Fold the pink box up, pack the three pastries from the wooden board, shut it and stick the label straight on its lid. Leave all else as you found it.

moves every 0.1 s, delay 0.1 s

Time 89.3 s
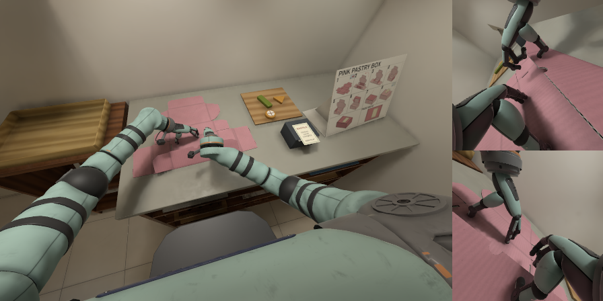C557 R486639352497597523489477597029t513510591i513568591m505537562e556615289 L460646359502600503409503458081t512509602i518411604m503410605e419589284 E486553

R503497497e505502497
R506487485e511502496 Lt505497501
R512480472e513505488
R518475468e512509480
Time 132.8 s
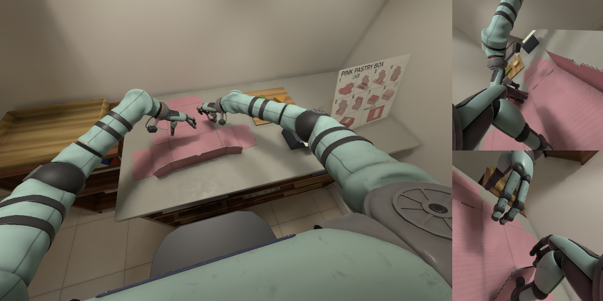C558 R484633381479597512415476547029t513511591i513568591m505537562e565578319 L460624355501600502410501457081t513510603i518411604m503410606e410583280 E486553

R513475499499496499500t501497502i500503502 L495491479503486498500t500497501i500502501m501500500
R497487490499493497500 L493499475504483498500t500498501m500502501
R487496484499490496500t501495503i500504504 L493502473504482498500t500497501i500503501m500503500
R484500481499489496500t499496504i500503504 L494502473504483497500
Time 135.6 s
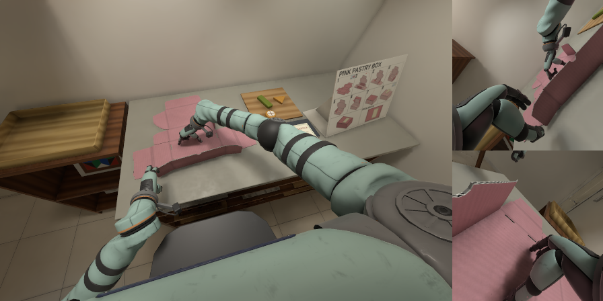C557 R462647355499600500401499485064t512486602i512589604m505537562e537582317 L446626300488592536529538412039t513483605i517432606m503431605e414618209 E486553

Li500495500
Rt501508503 L499500504
Rt501508503 L499500505
Rt501509503i502499501
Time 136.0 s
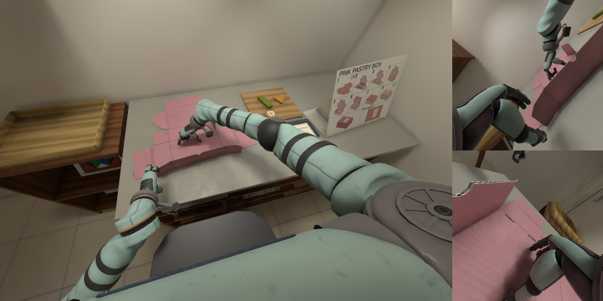C557 R463647355499600500401499485064t513487602i513590603m505537562e537582317 L446626300488593536529538412054t513493605i518427606m503427605e414618209 E486553

hold
Rt501510503
hold
Ri501498500 L499504503e497499502
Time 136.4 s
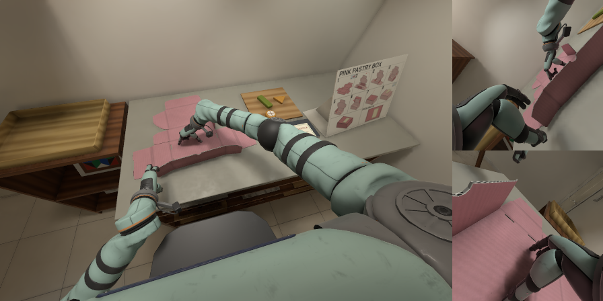C557 R463647355499600500401499485064t513487602i513590604m505537562e537582317 L446626300488592536529538412054t513494605i518427606m503427605e414618209 E486553

Rt501511503 L498512504e494498501
L497519505e493496499
Rt501512503 L496525505e492495498
Rt501513504i501496502 L496526505499501499500
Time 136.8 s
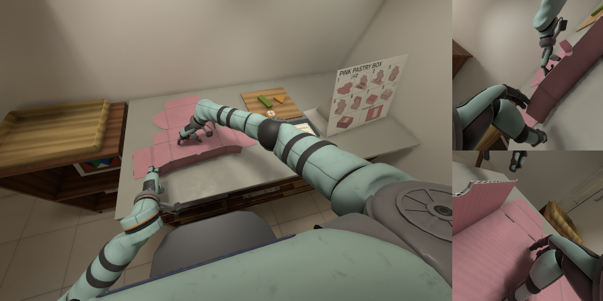C557 R463647355499600500401499485064t513487602i513590603m505537562e537582317 L446631301488592536529538412054t513494605i518427606m503427605e412617209 E486553

L497523505
Rt501514504i501494502 L495516511t500502499i500498500m500498500
Ri501492502 L489506522
Ri502491503 L487499529499500500500t500503500i500497500m500497500e493499525
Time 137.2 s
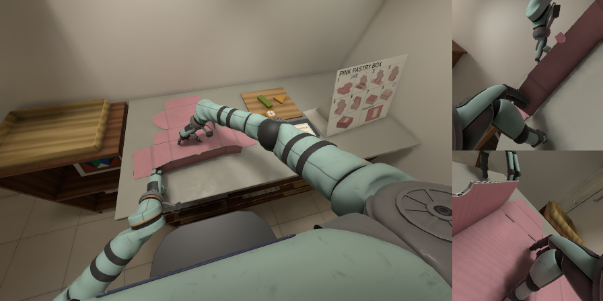C557 R463647355499600500401499485063t513488603i513590603m505537562e537582317 L443641305489593536529537412056t513495605i518426606m503426605e409616210 E486553

Rt502514504i502489503 L492497530496500499500
Ri502488503 L500496529493500497500i500499500
Rt501515504i501487503 L507494528491500497500
Rt501516504i501485503 L512494527490500497500
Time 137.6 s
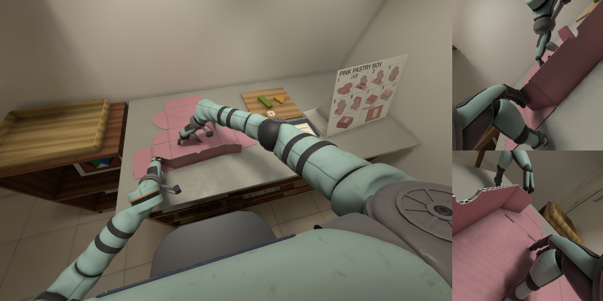C557 R463647355499600500401499485063t513487602i513589603m505537562e538582317 L442640317491595529530530409059t513497605i517426606m503424605e409617221 E486553

Ri501484504 L516495524490500497500t500491500i500504500m500504500e520505534
Rt501517505 L519495519491500497500t501480499i500512500m500507500e520503529
Rt501518505 L520496514494501498500t502468494i500520497m500512498
L519498509496500499500t502470492i500521496m500514498
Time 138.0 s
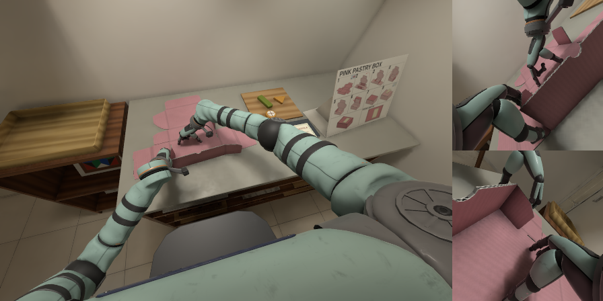C557 R463647355498600500401498485063t513487602i513589604m505537562e538582317 L449638325495599515531516406040t513484605i517434606m503429605e418619236 E486553

Rt501519505 L517499506498500499500t500508500i501494500m500501500
Ri502485503 L515499505t503510501i501490501m500499501
Rt502520505 L513500503t503512502i501489502
L511500501t501502501i500499501m500501501
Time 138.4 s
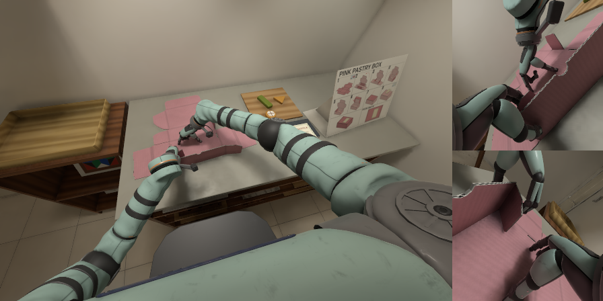C557 R462647355498600500401498485063t513487602i513589604m505537562e537582317 L456638326496599513530513406038t512486604i517435605m503435605e425620240 E486553

L508500499t501489499i500508499m500502500
Rt501521505 L506500499t501478495i500515497m500505499
Rt501521504 L504500500t503469489i500521494m500509497
L503500501t503470487i499520493m500509497
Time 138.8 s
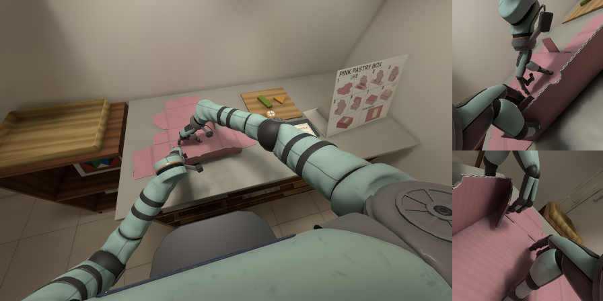C557 R462647355499600500401499485063t513488602i513589603m505537562e537582317 L460638326496599513530514406027t513478604i518441605m503437605e428621240 E486553

Rt501522504 Lt502486495i499508498m500503499
Lt501495500m500502501
Rt501523504 Lt501503502i501501501m500498502
Lt500505503i501501501m500499502
